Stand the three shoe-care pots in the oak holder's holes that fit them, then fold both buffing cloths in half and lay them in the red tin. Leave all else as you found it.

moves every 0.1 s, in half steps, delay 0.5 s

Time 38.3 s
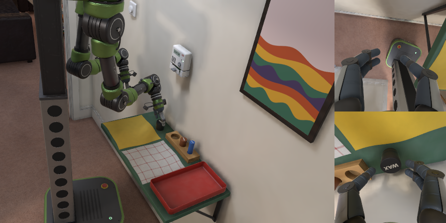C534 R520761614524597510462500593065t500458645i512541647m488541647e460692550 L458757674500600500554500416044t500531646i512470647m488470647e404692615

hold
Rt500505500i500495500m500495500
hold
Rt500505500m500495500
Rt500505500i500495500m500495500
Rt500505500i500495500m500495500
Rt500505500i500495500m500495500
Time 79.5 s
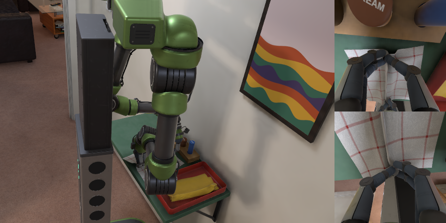C534 R495768532500600499553499415000t500503642i512515646m488518644e517694434 L538768559500600501552501415000t500497642i512483644m488483646e451690544

R525404473 L523404474508500490500
R533406464500498500500 L532408465508498487500
R545416453 L544416452508498487500
R557428442 L556430441506498488500
R569450432 L566448431505498489500
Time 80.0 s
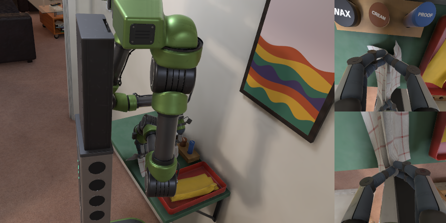C534 R496752531500600500553500415000t500503642i512515646m488518644e517693431 L539752558501600501552501415000t500496642i512483644m488483646e449689543

R576466427 L575466425504500492500
R578482423 L577480421
R576488424 L576488424502500496500
R568494430 L568492430
R558494440 L559492441
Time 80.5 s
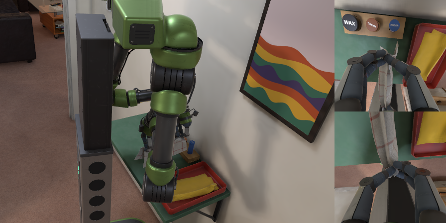C534 R504735523500600500553500415000t500503642i512515646m488518644e515691424 L547735550509599507553501415000t500496642i512483644m488483646e447689549

R544496454 L544494454500500497500
R531496468 L531496468
hold
R509500491
L502500496499500498500
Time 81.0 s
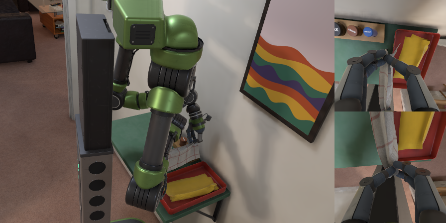C534 R519732509500600500553500415000t500503642i512515646m488518644e504687413 L561732536511599509554502416000t500496642i512483644m488483646e460693556

hold
hold
hold
hold
hold
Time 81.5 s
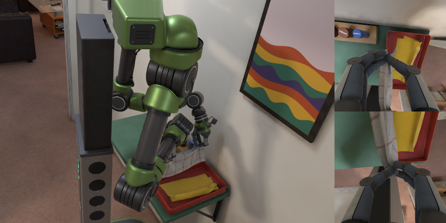C534 R524731504500600500554500416000t500503642i512515646m488518644e497685412 L566731531512599509554501416000t500496642i512483644m488483646e467694556

hold
hold
hold
hold
hold
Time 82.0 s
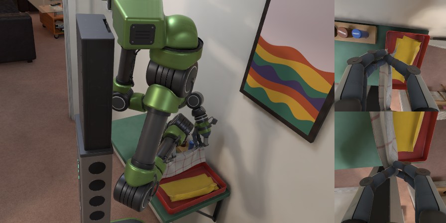C534 R524731504500600500553500416000t500503642i512515646m488518644e496685412 L567731531513599509554501416000t500496642i512483644m488483646e467694557

hold
hold
hold
hold
hold
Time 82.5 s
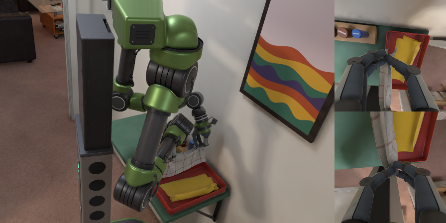C534 R524731504500600500553500416000t500503642i512515646m488518644e496685412 L567731531513599509554501416000t500496642i512483644m488483646e467694557

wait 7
R503504500 L506504498507500500500
R508510501 L514512495514502500500
R518524502500502500500 L526526489526502502500
R524536503 L533540484534504503500
R522552499 L527556483537502508500
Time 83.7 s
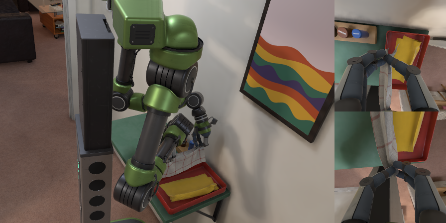C534 R524731504500600500553500415000t500503642i512515646m488518644e496685412 L567731531513599509554501416000t500496642i512483644m488483646e467694557

R517562496 L521566485535502512500
R509572491 L512574486533502516500
R506574488 L510576486530500515500
R509574479 L513574476522500511500
R515570470 L519568465512500506500
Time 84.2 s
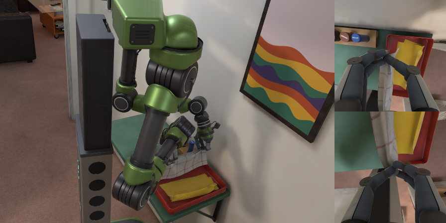C534 R527735504500600500553500415000t500503642i512515646m488518644e495686414 L570736530512597522552512416000t500496642i512483644m488483646e472695556

R521562461 L527560454501500502500
R525554456 L531554446495500496500
R527548454 L533550443490500492500
R527548452 L536548440486500490500
R529546450 L536544440482500488500
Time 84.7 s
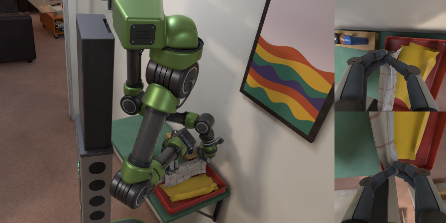C534 R529748502500600500553500415000t500503642i512515646m488518644e493686415 L573750527503591541550534420000t500496642i512483644m488483646e483695553

R530546449 L533542443478502486500
R527540452 L529534450470502482500
R524534458 L524528458466502480500
R517524468 L518520470469500480500
R511516478 L512512479474500484500
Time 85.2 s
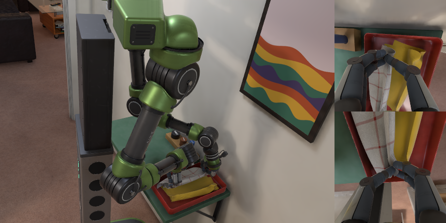C534 R535759494500600500553500415000t500503642i512515646m488518644e485685419 L580760516505593537551530419000t500496642i512483644m488483646e490694549

L508506487
L503502493491500494500
R500500497
hold
hold
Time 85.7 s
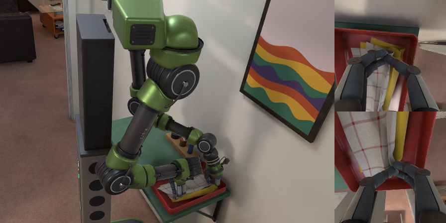C534 R540766486500600500553500415000t500503642i512515646m488518644e479685427 L586766507516597520552509415000t500496642i512483644m488483646e492694548

hold
hold
hold
hold
L498498501
hold
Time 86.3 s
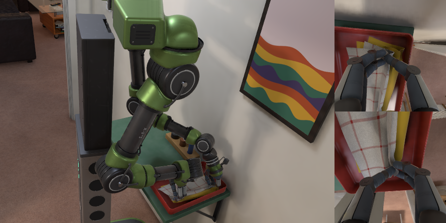C534 R540767484500600500553500415000t500503642i512515646m488518644e478685429 L586767505519597515553502415000t500496642i512483644m488483646e490694549

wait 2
R493492505502500499500 L495494506507500503500
R490484510504500495500 L492486513512500506500
R484470519507500493500 L486472522522500514500
R480460524509500489500 L481462528530500518500
R476452529511500488500 L478454535538500522500
R476446532512500486500 L475452537542500524500
R475444534515500487500 L476450539542498524500
R474442536514500488500 L476450539543498526500
R474442536515502490500 L476448539543500526500
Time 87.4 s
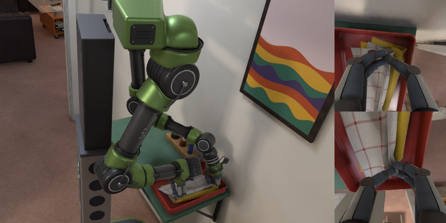C534 R540765485502600501553500415000t500503642i512515646m488518644e477684427 L585765507516597519552508415000t500496642i512483644m488483646e491694549

R474442536513502491500 L476448539543500526500
R475442537511502492500 L476448539543500526500
R472442537511500492500 L475448537541500527500
R474444536511500495500 L477448536540498526500
R475448534511500495500 L479452532536498523500
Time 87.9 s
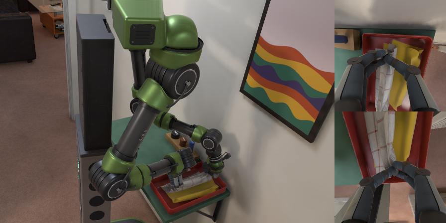C534 R536755492510599509553502415000t500503642i512515646m488518644e477680416 L581757514502590543549537421000t500496642i512483644m488483646e495693546

R481456528 L482462527530500518500
R485468520506500498500 L485472520522500514500
R489480512503500498500 L490482514
L495490506508500504500
R495494503502500499500
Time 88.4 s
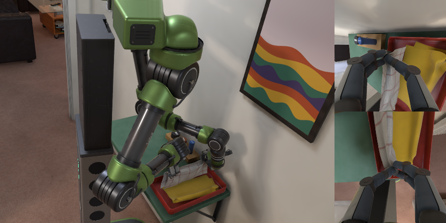C534 R531744498516597516552506415000t500503642i512514646m488518644e483677404 L576747522488574566540565435000t500496642i512483644m488483646e501691541

R497498502
hold
hold
hold
hold
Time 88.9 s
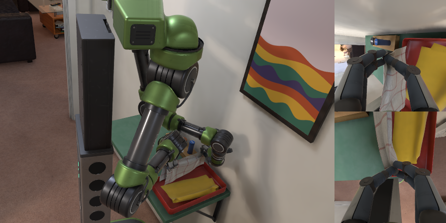C534 R529738502518596520552508415000t500503642i512514646m488518644e489677400 L573741526481562576534577445000t500496642i512483644m488483646e504690539

hold
hold
hold
hold
hold
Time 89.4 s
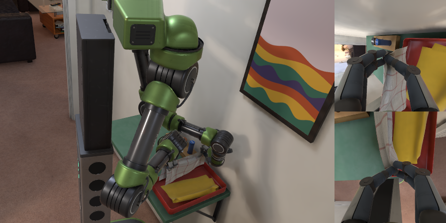C534 R529738502518596521552509415000t500503642i512514646m488518644e489677400 L573741526481562577534577446000t500496642i512483644m488483646e505690538

hold
hold
hold
hold
hold
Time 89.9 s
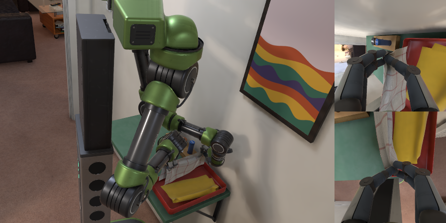C534 R529738502517596521552509415000t500503642i512514646m488518644e489677400 L573741526481562576534577446000t500496642i512483644m488483646e505690538

hold
R498508501 L498508501
R500516500 L498516501
R499532498 L498532501
R500542497 L498542501
R500550497 L496550505
R500552497 L494552509
R501552494498500501500 L494554509496500498500
R503554490497500502500 L496552505495500496500
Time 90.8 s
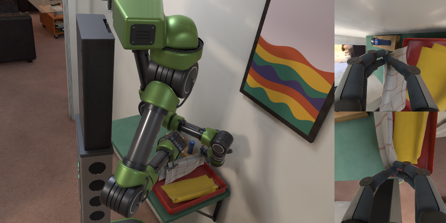C534 R529739502517596521552509415000t500503642i512514646m488518644e489677400 L573742526481562577534577446000t500496642i512483644m488483646e505690538

R510552483493500505500 L503550493491500494500
R516550474490500507500 L510544483487500492500
R521546468489498508500 L515542472483500490500
R523544464487498509500 L517542468479500488500
R525542463486498508500 L519540465477500485500
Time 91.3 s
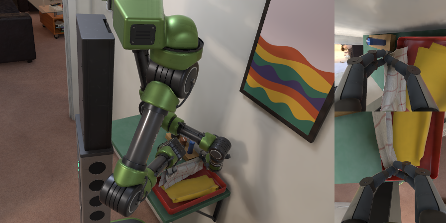C534 R529748502517596521552509415000t500503642i512514646m488518644e488677402 L573751527481562576534577446000t500496642i512483644m488483646e505690538

R523540464486500508500 L520536466473500482500
R523538464486500508500 L519532467472500481500
R520536466486500508500 L516528471473500482500
R518528473489500505500 L514524478477502485500
R511522480491500504500 L508516484482502488500
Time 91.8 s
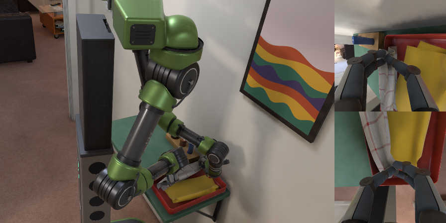C534 R532758497513598515553506415000t500503642i512514646m488518644e481680410 L575760523484568571537571440000t500496642i512483644m488483646e506690538

R506512488 L506510491
hold
hold
hold
hold
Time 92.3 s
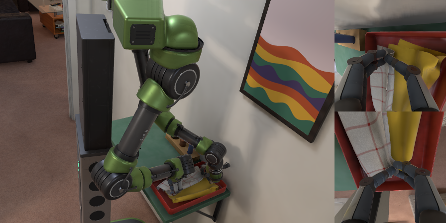C534 R537765490508599507553501415000t500503642i512514646m488518644e478682420 L579767517492581559544555430000t500496642i512483644m488483646e504690540

hold
R499500498t500510495i500487496 L499498498495500496500t500491495
R499500496t500500499i500493498m500498500 L502498496488500494500t500501499i500503500m500508498
R501500492498500501500t500484502i500501500m500501502 L504498492479500488500t500517502i500499501m500500499
R505500487t500476503i500506500m500503502 L506498488470500482500t500525503i500496502m500496500
R508500484497500502500t500475503i500508501 L508496484462500478500t500524503m500493501
R512500482494500502500t500486501 L507496483460500474500t500513501m500495501
